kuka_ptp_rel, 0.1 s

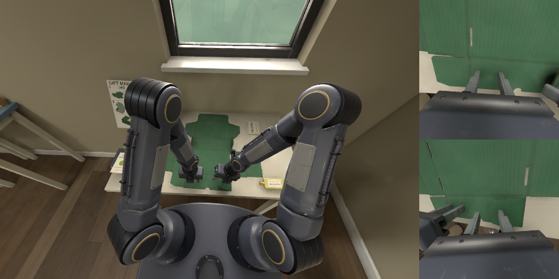R joints -13 46 4 131 -27 3 43, 310 -24 43, 0 37 -93, -1 -93 -37, 40. L joints -35 51 -21 131 -18 8 37, 309 107 15, 0 0 -100, -1 -100 0, 40. Torso joints 526. Base. Head 3 54. Camera 45 4 750, 59 4 -81, 6 -100 0

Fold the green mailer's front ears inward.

R: PTP_REL {A1 0.99, A2 -3.44, A3 1.35, A4 0.46, A5 0.54, A6 3.58, A7 -0.41}
L: PTP_REL {A1 -0.03, A2 -0.22, A3 0.00, A4 0.03, A5 -0.01, A6 0.19, A7 -0.03}
L: GRIP(40.3)
